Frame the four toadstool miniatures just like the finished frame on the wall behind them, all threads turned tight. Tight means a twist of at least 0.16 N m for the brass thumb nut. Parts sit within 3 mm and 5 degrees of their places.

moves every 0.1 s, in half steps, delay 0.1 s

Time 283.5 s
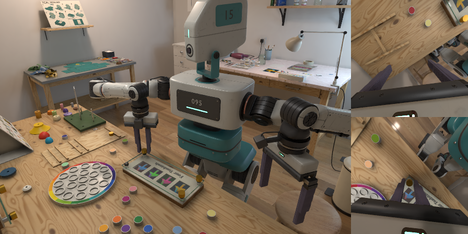C526 R463645466500600500599500515030e409590516 L568627373499600501470499595128e634584398

R500500500500400500500
R500500500500438500500
hold
R500500500500498500500
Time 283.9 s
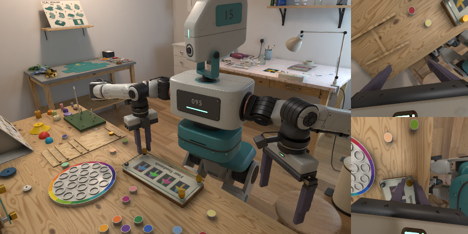C526 R463645465500600500581500559030e409592515 L568627373499600501470499595128e634584398

R500500500500500500482
hold
R500500500
hold
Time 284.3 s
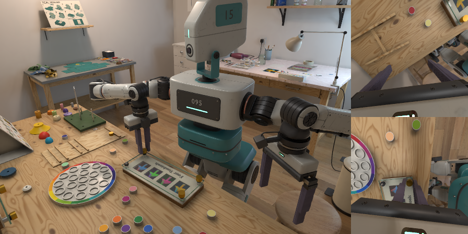C526 R463645465500600500581500559021e409592515 L568627373499600501470499595128e634584398

hold
hold
R500500500500546500500
R500500500500592500500e501488503
R500502500500606500500
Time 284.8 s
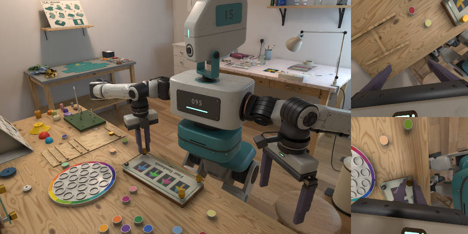C526 R463645465500600500596500528021e409591515 L568627373499600501470499595128e634584398

R500502500500606500500
R500502500499606502500e502484501
R500502500499608502500
R500502500500608500500
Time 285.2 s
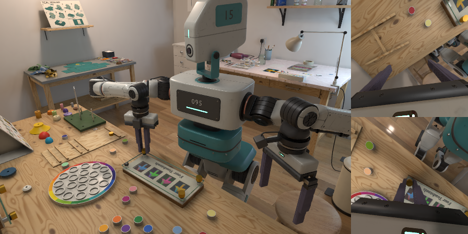C526 R463645465500600500580500440021e409588516 L568627373499600501470499595128e634584398

R500502500500606500500
R500502500500606500500e501488503
R500502500500608500500
R500502500500608500500
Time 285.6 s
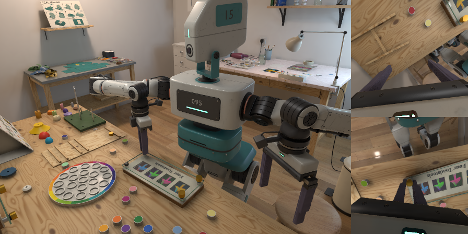C526 R463645465500600500521500402021e409586517 L568627373499600501470499595128e634584398

R500502500499606502500e501486503
R500502500499606502500
R500502500500608500500
R500502500500608500500
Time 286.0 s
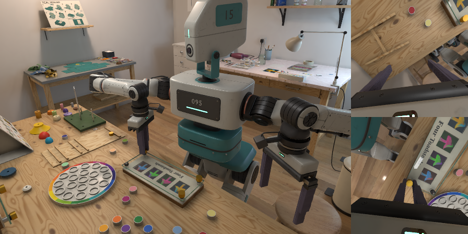C526 R463645465500600500443500418021e410584517 L568627373499600501470499595128e634584398

R500502500499606502500e499484506
R500502500499606502500
R500502500499608502500
R500502500499608502500
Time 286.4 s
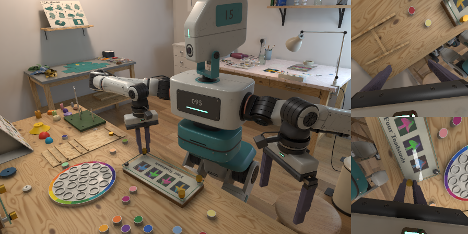C526 R463645465500600500401500486021e410581518 L568627373499600501470499595128e634584398

R500502500499606502500e503482503
R500502500499606502500
R500502500499608502500
R500502500499608502500
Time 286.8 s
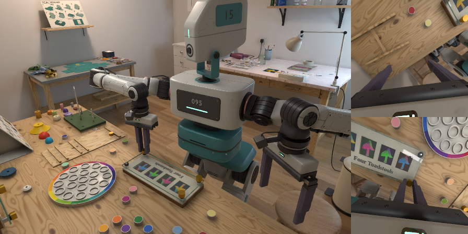C526 R463645465500600500423500563021e411578519 L568627373499600501470499595128e634584398

R500502500499606502500e503484503
R500502500500606500500
R500502500500606500500
R500502500500606500500
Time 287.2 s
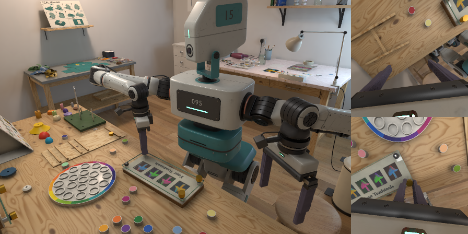C526 R463645465500600500493500600021e411575520 L568627373499600501470499595128e634584398

R500502500500600500510e505482502
R500502500500562500509
R500502500500522500500
hold
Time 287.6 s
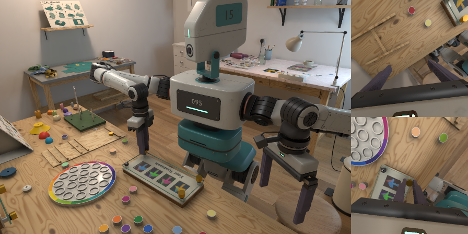C526 R463645465500600500541500591031e412573520 L568627373499600501470499595128e634584398

R500500500499492502500
R500500500499452502500
R500500500500412500500
R500500500501396498500
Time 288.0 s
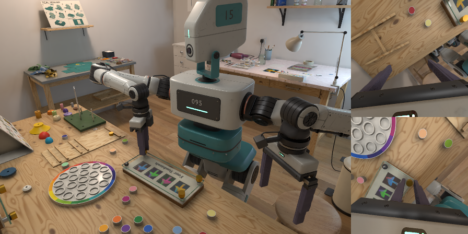C526 R463645466500600500497500600030e411574520 L568627373499600501470499595128e634584398

R500498500500394500500
R500500500500394500500e499506497
R500500500502392501500
R498500499500392500500
